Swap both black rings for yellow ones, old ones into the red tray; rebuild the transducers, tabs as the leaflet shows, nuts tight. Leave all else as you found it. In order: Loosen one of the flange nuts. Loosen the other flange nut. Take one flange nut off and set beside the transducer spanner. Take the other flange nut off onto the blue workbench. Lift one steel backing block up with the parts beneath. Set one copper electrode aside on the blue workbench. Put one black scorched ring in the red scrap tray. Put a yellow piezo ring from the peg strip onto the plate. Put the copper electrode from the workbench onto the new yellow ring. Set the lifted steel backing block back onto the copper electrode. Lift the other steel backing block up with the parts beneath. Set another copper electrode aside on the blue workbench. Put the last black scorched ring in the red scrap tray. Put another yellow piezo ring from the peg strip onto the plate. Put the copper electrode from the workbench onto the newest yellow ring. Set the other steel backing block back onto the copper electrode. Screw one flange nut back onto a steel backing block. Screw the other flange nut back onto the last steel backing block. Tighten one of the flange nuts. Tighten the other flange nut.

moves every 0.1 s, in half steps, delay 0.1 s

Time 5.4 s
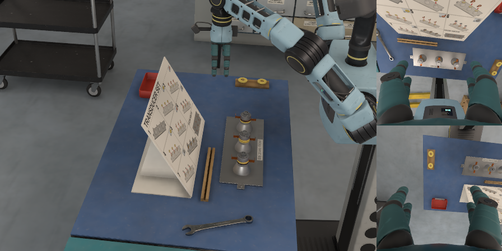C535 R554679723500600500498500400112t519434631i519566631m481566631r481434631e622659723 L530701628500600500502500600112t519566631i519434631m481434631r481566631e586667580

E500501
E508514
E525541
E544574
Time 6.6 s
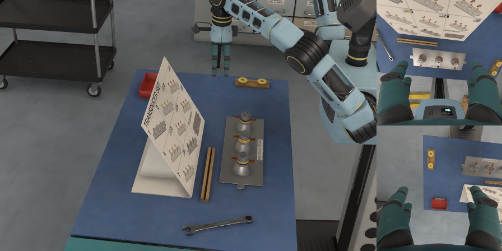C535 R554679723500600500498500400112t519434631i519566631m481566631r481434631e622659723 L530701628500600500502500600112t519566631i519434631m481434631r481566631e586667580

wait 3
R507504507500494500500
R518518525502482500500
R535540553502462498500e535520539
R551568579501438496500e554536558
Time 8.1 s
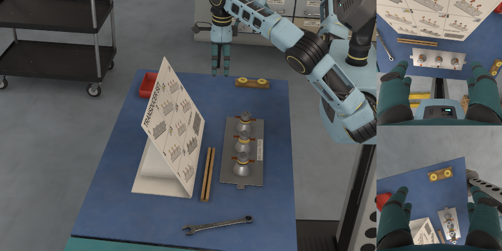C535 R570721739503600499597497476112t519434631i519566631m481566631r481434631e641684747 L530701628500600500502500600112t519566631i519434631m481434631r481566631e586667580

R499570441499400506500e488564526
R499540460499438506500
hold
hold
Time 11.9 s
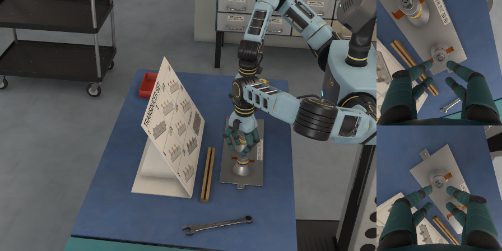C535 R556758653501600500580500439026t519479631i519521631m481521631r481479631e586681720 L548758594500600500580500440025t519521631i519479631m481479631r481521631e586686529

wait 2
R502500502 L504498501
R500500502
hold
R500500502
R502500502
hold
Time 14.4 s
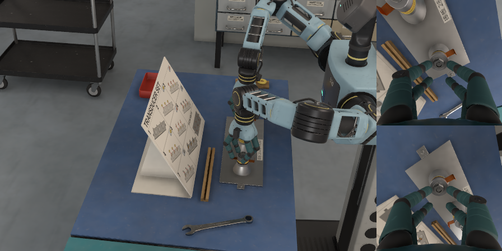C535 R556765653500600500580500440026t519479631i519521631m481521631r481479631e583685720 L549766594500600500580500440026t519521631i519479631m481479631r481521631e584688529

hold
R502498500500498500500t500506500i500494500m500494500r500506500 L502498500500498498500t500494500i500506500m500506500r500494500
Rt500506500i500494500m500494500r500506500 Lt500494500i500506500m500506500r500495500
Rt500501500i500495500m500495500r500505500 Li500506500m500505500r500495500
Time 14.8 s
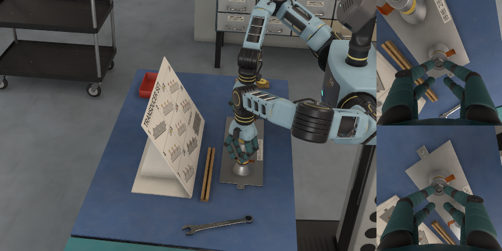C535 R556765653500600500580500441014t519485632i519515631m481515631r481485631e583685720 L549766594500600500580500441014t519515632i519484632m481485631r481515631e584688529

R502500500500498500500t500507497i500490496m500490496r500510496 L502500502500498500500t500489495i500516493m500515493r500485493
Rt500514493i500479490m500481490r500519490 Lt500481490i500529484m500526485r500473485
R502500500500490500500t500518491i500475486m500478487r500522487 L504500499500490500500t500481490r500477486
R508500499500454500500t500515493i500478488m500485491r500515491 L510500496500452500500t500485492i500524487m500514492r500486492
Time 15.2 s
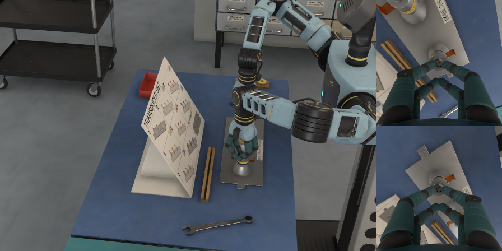C535 R556765653500600500581500441010t519487630i519513631m481506628r481494628e583685720 L549766594501600500581500441010t519513631i519486631m481495628r481505628e584688529

R514502498500412500500t500509497i500485493m500489495r500511495e495516507 L515500495498408500500t500486493i500523488m500513493r500487493e510484500
R522502496500374500500i500486493m500488494r500512494e494522511 L522500496498368500500t500487494e512476502
R524504498500354500500t500510496i500485492m500486493r500514493e496526515 L526504498498346500500t500492497i500518491m500511494r500489494e510484500
R527504504500344500500t500510495i500483491m500485492r500515492e499526518 L529504501498336500500t500491496i500516492m500513493r500487493e506492499
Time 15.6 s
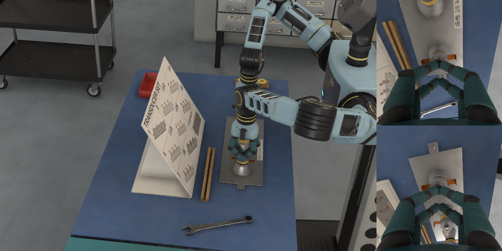C535 R558765652500600501598501480000t519492629i519508629m481506628r481494628e582686721 L551765593500600500598500482001t518508628i519491629m481495628r481505628e585687529

R526504508500342498500e505514517 L528504508498334500500t500490495i500518490m500514492r500486492e503490504
R524504512500340498500t500509496i500485492m500487493r500513493e509506517 L524504512498332500500t500489495i500519490m500515491r500485491e500480514
R521504517500340498500e511506520 L523504517500332500500t500488495i500520489m500516491r500484491e496488513
R518504521500340498500i500485493e515496520 L518504521500332500500e493490517
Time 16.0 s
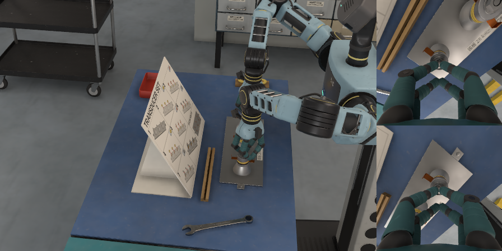C535 R561765653499600501581500558000t518491629i519508629m481506628r481495628e583688723 L555765594500600500578500563001t519508628i519491629m481495628r481505628e587684529

R514504524500340498500m500488494 L514504524500332500500e492486524
R508504525500340500500 L506504525500332498500e491476534
R504504526500340500500e517498519 L502504526500332498500e487482533
R498504527502340500500i500486493r500512494e515500518 L496504525500332498500e487488531
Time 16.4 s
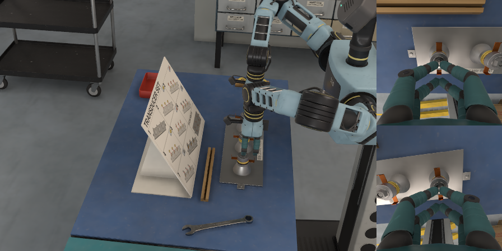C535 R563765656499600500512500599000t518491629i519508629m481506628r481495628e585689726 L556765597500600500502500600001t519508628i519491629m481495628r481505628e586682532

R494504525502340500500e514494512 L492506524500330500500t499489495i500519490m500515492r500485492
R489504522502338500500e510498511 L487506518500332500500e487490531
R485504519502338498500e506506509 L482506515500332500500e486494527
R482504515502338498500e501502504 L480506511500332500500e487502518
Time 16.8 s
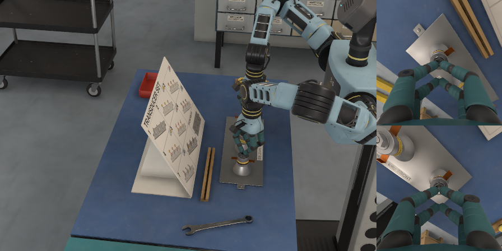C535 R562765660499600499435500576000t518491629i519508629m481506628r481494628e587688729 L555765601500600500424500565001t519508628i519491629m481495628r481505628e584679537

R479504509502340500500e498502498 L479506506500332500500e488506512
R479504506502340500500e493504497 L478506500502330500500e491508508
R478504500502340500500t500508496m500489494r500511494e489512494 L477506494502330500500e492510501
R479504495502340500500i500486493e488502486 L480506489502330500500t500490495i500518490m500514492r500486492e493514493
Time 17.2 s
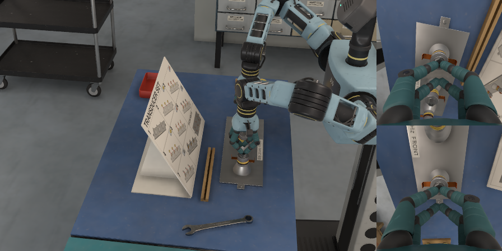C535 R558764662500600499400500492001t518492629i519508629m481506628r481494628e587689730 L550765602500600499404500473001t519508629i519491629m481495628r481505628e583679540

R480504491502346500500e485498482 L483506484500332500500e494518489
R487504492502386500500m500488494r500512494 L487506480500332500500e497520482
R493504495502430502500 L490504477500340500500t499489495e502510486
Rt500509496i500485492m500487493r500513493 L495504483500380502500t499488495i500519490m500516491r500484491
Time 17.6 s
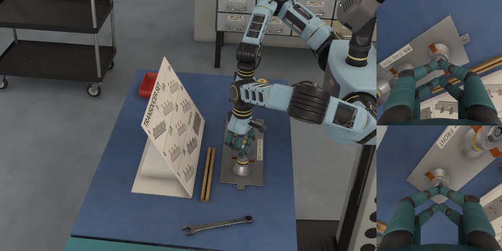C535 R556764660500600500424500435001t518491629i519508629m481506628r481494628e586689728 L548765600500600500449500414001t519509628i519492628m481495628r481505628e582681538

L498506488500426502500i500519489
hold
L502506498
Li500519490m500515491r500485491
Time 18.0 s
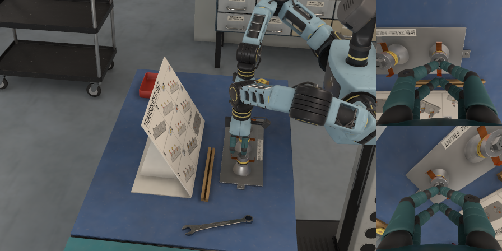C535 R555764660499600500430499429001t518492629i519508629m481506628r481495628e586688727 L547765598500600500488500401001t519509628i519491628m481495628r481505628e583681537

hold
hold
L502506500500500500500t500489495i500518491m500514492r500486492
R502504502t500504498i500491495m500493496r500507496 Lt500494497i500512494m500508495r500492495
R502504502500502500500t500495501i500502500m500505501r500495501 L502506500500502500500t500504501i500499500m500496501r500504501
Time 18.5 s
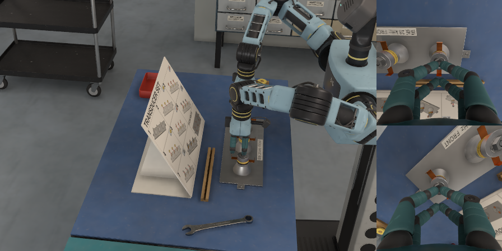C535 R555764660499600500430499429001t519492629i519508629m481506628r481494628e586688727 L547765598500600500489500401001t519509628i519492629m481495628r481505628e583681537

Rt500489502i500511502m500513503r500487503 Lt500511502i500490502m500487503r500513503
Rt500488503i500513503m500513503r500486503 Lt500512503i500487503m500486504r500514504
R502504502502510500500t500488503i500514503m500510502 L502504502500510502500t500513504i500485504m500489503r500511503
R507502505502546500500t500496501i500511503r500495501 L503502508500546502500i500489502
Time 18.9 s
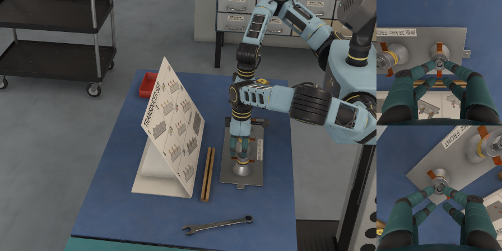C535 R556765660500600499429499429019t519481631i519517630m481516631r481483631e586689728 L547765598501600500488500401019t519518631i519483630m481484631r481517631e583681537

R515500508500590500500i500503501 L506500513500590500500t500501500i500497500r500502500
R522498509500626500500t500501500i500499500e515482504 L513500518500628500500i500501500m500499500
R526500508500646500500e514480502 L517500517500648500500t500498500i500503500
R525500502500656500500e512478496 L519500517502656500500t500499500
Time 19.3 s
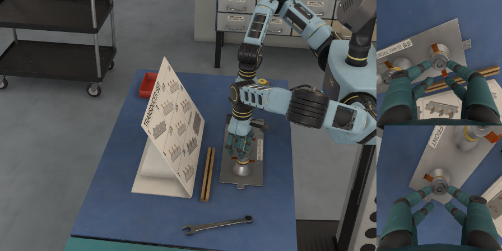C535 R557765661500600500406500466027t519479631i519522632m481519631r481480631e587687728 L548765600500600499446500416027t519521631i519478631m481480631r481520631e582683537

R526500498500658500500e511474492 L522500513502658500500
R525500492500660500500e508470485 L524500508500658500500
R524500488500660500500e505472483 L527500504500660500500
R522500484500660500500e497484484 L526500498500660500500
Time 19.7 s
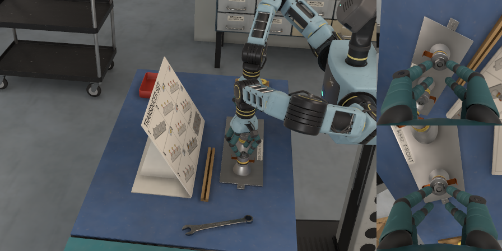C535 R561765661500600500411500546025t519480631i519521631m481520631r481480631e589683727 L551765602500600500402500482024t519520631i519480631m481480631r481520631e581687535

R517500481500660500500e493490483 L525500494500660500500
R513500478500660500500e488500486 L522500488500660500500
R508500476500660500500i500499500e487500482 L522500484500660500500
R502500475500660500500e483506483 L517500481500660500500
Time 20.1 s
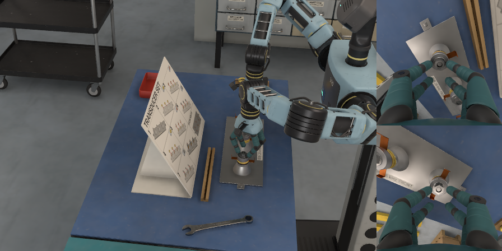C535 R563765658500600500475500597025t519480631i519521631m481520631r481480631e589681724 L555765601500600500421500561024t519520631i519480631m481480631r481520631e581690532

R498500474500660502500e484500478 L513500478500660500500
R492500477498662502500e483504481 L508500476500660498500
R489500480498662502500e482512487 L504500475500660498500
R483498483498660500500e481520493 L498498476500660498500
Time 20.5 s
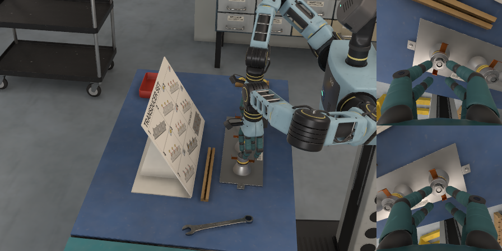C535 R562765654499600500564500577024t519480631i519520631m481520631r481480631e586681721 L556765597500600500503500600024t519520631i519480631m481480631r481520631e583694527

R482500487498660500500e479526495 L494500477500660500500
R479500493500660500500e481524497 L489500480500660500500
R479500497500652500500e486520498 L485500482500652500500
R484500499500614500500e490516500 L488500488500614500500
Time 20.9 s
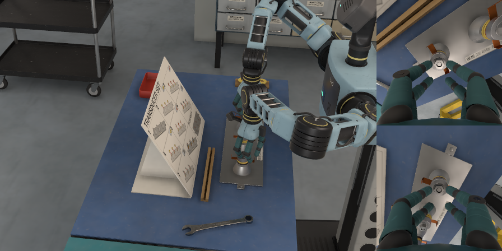C535 R559765653500600500599500515024t519480631i519520631m481520631r481480631e584684721 L555766594500600500569500572024t519520631i519480631m481480631r481520631e584697525

R492500499500568500500e494510499 L493498495500568500500
Re498504500
hold
L502500500
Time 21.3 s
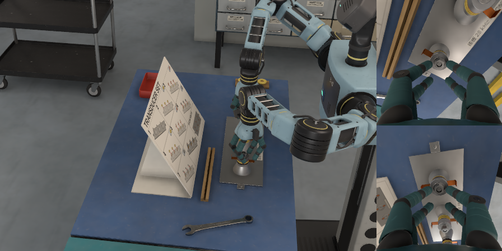C535 R558765652500600500597500476024t519480631i519520631m481520631r481480631e583685720 L554765593500600500591500541024t519520631i519480631m481480631r481520631e584698524

hold
L502500500
hold
hold
R502498502
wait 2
Rt500506500i500494500m500495500r500505500 Lt500494500i500506500m500505500r500495500
hold
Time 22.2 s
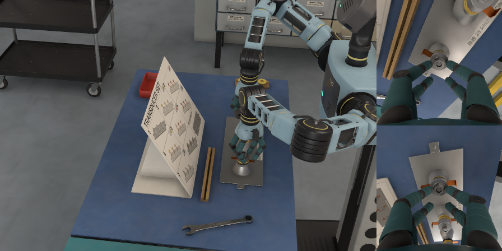C535 R558765653500600500597500475024t519480631i519520631m481520631r481480631e583685720 L554766593500600500592500540024t519520631i519480631m481480631r481520631e584698524

R502500500t500506500i500494500m500495500r500505500 Lt500494500i500506500m500505500
R502500500500498500500i500495500m500495500r500505500 L502500500500498500500t500495500i500506500m500505500r500495500
Rt500502499i500497499m500499499r500502499 Lt500499499i500502499m500503499r500498500
R504500499500490500500t500505498i500492497m500495498r500506498 L504500501500490500500t500496498i500507497m500505498r500496498
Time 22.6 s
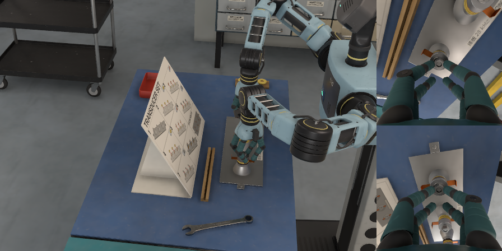C535 R558765653500600500597500476014t519485632i519515632m481514631r481487631e583685720 L554766593500600500591500541014t519515632i519485632m481486631r481514631e584698524

R508500501500454500500t500509497i500488495m500491496r500510496 L509500505500454500500t500492497i500512495m500509496r500492497
R516500501500410500500t500508497i500488495r500509496e498514511 L514500510500410500500t500491497i500513495m500509496r500491496e497488507
R523500502500374500500t500509497i500487495m500493498r500507497e499522516 L517498516500374500500i500513495m500507497e496482511
R525500506500354500500e499526520 L515498520500354500500e494480515
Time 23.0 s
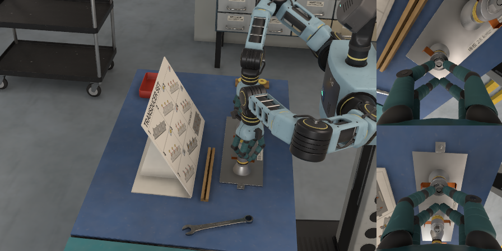C535 R559765652500600500600500501012t519486631i519514631m481507628r481494628e583686721 L555766594500600500578500563012t519514631i519485631m481494628r481507628e584698524

R524500512500346500500r500503499e504520522 L512498522500344500500e491480520
R521500515500342500500e509506519 L508498523500340500500e489480522
R519500519500340500500 L504498524498340500500e488478526
R514500522500340500500e515498520 L498498525498340500500e486478529
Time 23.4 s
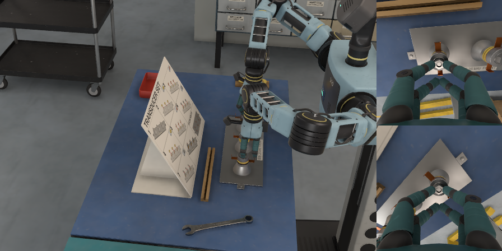C535 R562765654500600500569500573012t519486631i519514631m481507629r481493628e583689724 L556766597500600500509500600012t519514631i519485631m481494628r481507628e583695527

R510500525500340500500e517498519 L494498523498340500500e488478528
R504500526500340500500e515502520 L489498520500338502500e488478528
R500500524502340500500e515496516 L484500517500338502500e490478526
R494498525502340500500e513502516 L482498513500338502500e492478526
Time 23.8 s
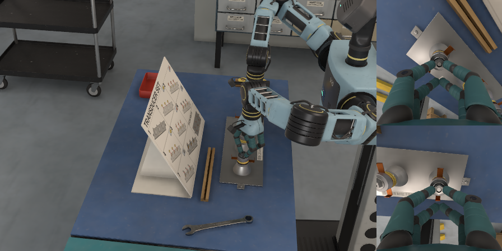C535 R563765658500600500482500598012t519486631i519514631m481506629r481493628e586689728 L555766601500600500425500566012t519514631i519486631m481494628r481507628e581690532

R489500522502338500500e510502513 L479498508500340500500e494480523
R485498519500338500500e510498509 L478498504500340500500e497480521
R482500515500340500500e503502506 L479498497500340500500e501482518
R480500511500340500500e500504502 L479498493498340500500e503478516
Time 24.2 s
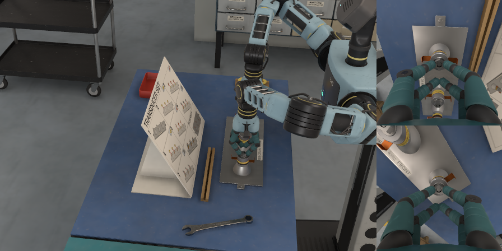C535 R561765661500600500420500561012t519486631i519514631m481506629r481493628e587688729 L552765602500600500400500499012t519514631i519486631m481494628r481507628e580688534

R479500506502340500500e495498495 L482498489498340500500e504478513
R478500502502340500500 L483498484498340500500e508476511
R479498495502340502500 L489498480500338500500
R480500491500348500500 L493498479500346502500
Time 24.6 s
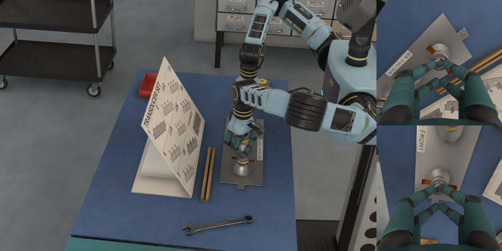C535 R558765662500600500402500482012t519486631i519514631m481506629r481493628e587688729 L548765600500600500434500425012t519514631i519486631m481494628r481507628e581685536

R487500492500386500500 L497498482500386500500
R493500495500430500500 L500498490500432500500
hold
hold
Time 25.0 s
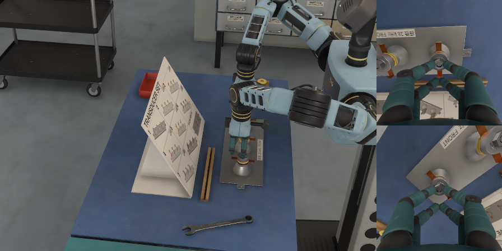C535 R556765660500600500428500431012t519486631i519514631m481506629r481493628e586690728 L547765598500600500486500401012t519514631i519486631m481494628r481507628e583682536

hold
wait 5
Rt500504499i500493498m500498499r500502499 Lt500496499i500506498m500501500r500498500
R502500502500508500500t500499500i500501500m500501500r500501500 L502498502500508500500t500499500i500499500m500501500r500501500
R509500505500548500500t500498500i500502500m500502500r500498500 L505498507500546500500t500502500i500498500m500498500r500502500
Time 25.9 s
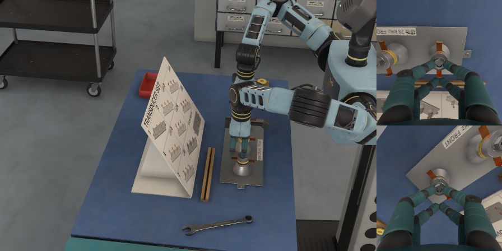C535 R555765660500600500430500429012t519486631i519514632m481507629r481493628e585690728 L547765598500600500489500401012t519514631i519486631m481494628r481507628e583682536

R513500508500592500500t500496500i500504500m500504500r500496500e509490505 L506500513500592500500t500504500i500496500m500496500r500504500
R520500509500630502500t500494500i500505500m500508501r500491501e513486506 L511500518500630500500t500506500i500495500m500492501r500507501
R523498506500648502500t500496500m500509502r500490502e513482504 L515500520500648500500i500496500m500491502r500508502
R527498502500656500500m500508502r500492502e512478500 L519500517500656500500t500502499m500492502r500508502
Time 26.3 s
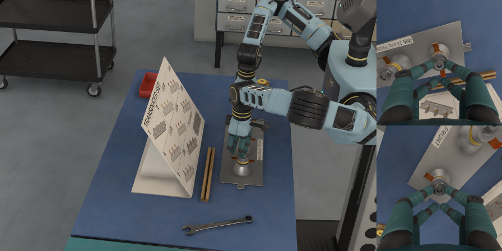C535 R557765661500600500410500457020t519482631i519518632m481511629r481489629e587689728 L548765599500600500455500411020t519518632i519482632m481490628r481511629e582684536

R528498497500658500500i500500499m500506501r500494501e511474494 L522500513500658500500m500494502
R525500492500660500500e508472489 L524498508500660500500m500496501r500504501
R524500488500660500500e507468481 L527498504500660500500m500497501
R520500485500660500500e504466475 L526498498502660500500
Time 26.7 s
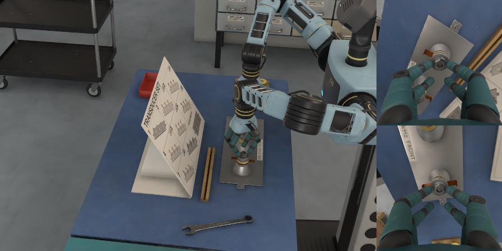C535 R560765661500600500407500537024t519480631i519520631m481519631r481481631e588685728 L551765602500600499404500472024t519520631i519479632m481482631r481518630e580687535

R517498481500660500500e498476478 L527500494502660500500
R513498478500660500500e493484479 L522500488502660500500
R508498476500660500500e487498482 L522500484500660500500
R502500475500660500500e485500480 L517498481500660500500
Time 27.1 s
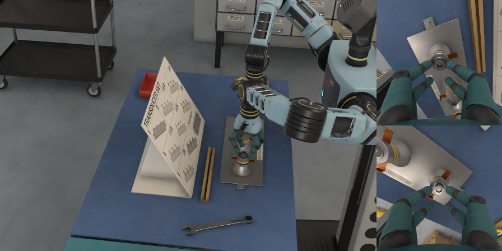C535 R563765659500600500465500594024t519480631i519520631m481520631r481480631e589681724 L554765601500600500415500553025t519520631i519479632m481480631r481520631e581691532

R498500476500660502500e484498478 L513500478500660500500
R492500477500660502500e483504481 L508500476500660500500
R489498480500660502500e480514487 L504500475500660500500
R485498482498660500500e479524493 L498500476500660500500
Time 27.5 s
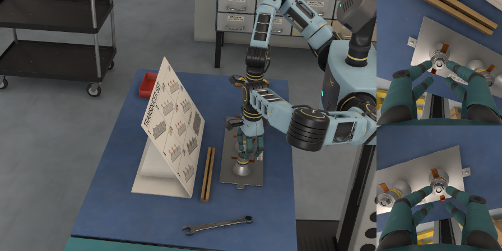C535 R563765655500600501546500589024t519480631i519520631m481520631r481480631e586680721 L556765598500600500482500598025t519520631i519479632m481480631r481520631e582694528

R482500487498662500500e479526497 L492498477500660500500
R478500491498662500500e484524499 L489498480500660500500
R477500498500654500500e486522498 L487500482500652500500
R484500499500614500500 L490500487500614500500
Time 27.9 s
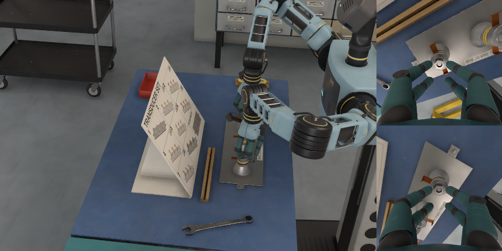C535 R560765653500600500597500525024t519480631i519520631m481520631r481480631e584684721 L555765595500600500561500579025t519520631i519479632m481480631r481520631e584697525

L493500493500568500500
hold
L500498500
hold
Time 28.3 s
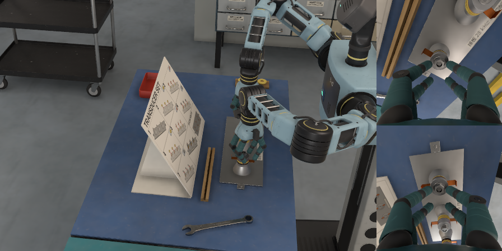C535 R558765652500600500597500476024t519480631i519520631m481520631r481480631e583685720 L554765593500600500591500541025t519520631i519479632m481480631r481520631e584699524

hold
Rt500506500i500495501m500496501r500505501 Lt500495500i500506499m500505500r500496500
Ri500495501r500509501 Lt500491500
Rt500506500i500495500m500496500r500504500 Lt500496500i500506500m500505500r500496500
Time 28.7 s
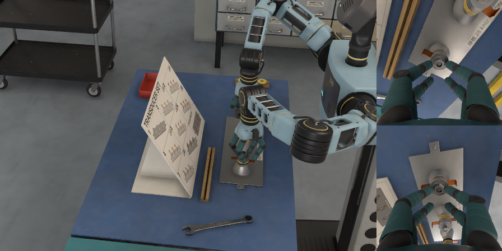C535 R558765652500600500597500475019t519483631i519518631m481518631r481482631e583685720 L554765593500600500592500540020t519518631i519482631m481482631r481518631e584699524

Ri500494500m500495500r500505500 L502500502500498500500t500499500i500505500m500505500r500496500
R502498502500498500500t500502499i500496499m500497499r500503499 Lt500502500i500499500m500504500r500496500
R504498501500490500500t500506497i500491496m500493497r500508497 L504500501500490500500t500499500i500502499m500501500r500499500
R510500500500454500500t500509496i500487494m500490495r500511495 L509500505500454500500t500496499i500507498m500505498r500496499
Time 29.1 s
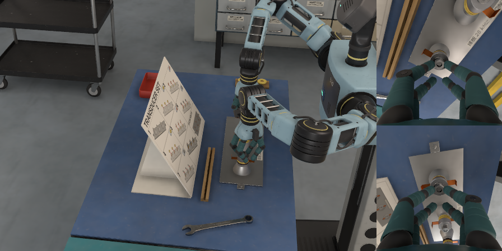C535 R558765652500600500597500477014t519485631i519515632m481513630r481489630e583685720 L554765593500600500591500541016t519516631i519484631m481488631r481513631e584699524

R516500501500410500500m500491496e498516511 L514500510500410500500t500492498i500512496m500509496r500492497e497486509
R523498502500374500500m500494498e497524517 L517498516498372500500t500492497i500513495m500510495r500491496
R525498506500352500500r500504499e499526520 L517498519498352500500t500492497r500492497
R524498512500344500500e505512519 L514498522498344500500m500504498
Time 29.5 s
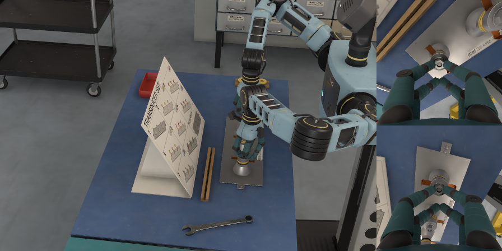C535 R560765652500600500598500520012t519486631i519514631m481508628r481495628e582687721 L555765594500600500565500576012t518514631i519486631m481494628r481508629e584697525

R521498517500342500500e511502518 L508498525500342500500i500513495r500496498
R517498519500340500500e511506520 L504498524500340502500
R514498522500340500500e515498518 L498498525500340502500
R510498525500340500500e515500520 L494498523500340500500
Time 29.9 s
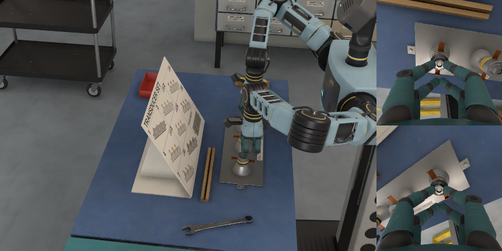C535 R563765655500600500552500585012t519486631i519514631m481508628r481495629e584688724 L556765598500600500488500599012t518515631i519486631m481494628r481507628e582694528

R504498526500340500500e515500520 L489498522500340500500
R500498524500340500500e517494517 L484498517500340500500
R494498525500340500500e513504516 L482498513500338500500
R489498522500340502500e512498512 L479498509498340502500
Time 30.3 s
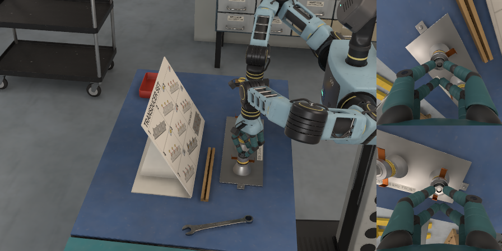C535 R563765658500600500471500596012t519486631i519514631m481508628r481495629e586688728 L554765601501600500419501558012t518515631i519486631m481494628r481507628e581690532

R485498519500340502500e508500509 L478498504498340502500
R482498515500340502500e503504506 L477498498498340500500
R479498509502340500500 L479498493500340500500
R479498506502340500500e495502495 L480498489500338500500
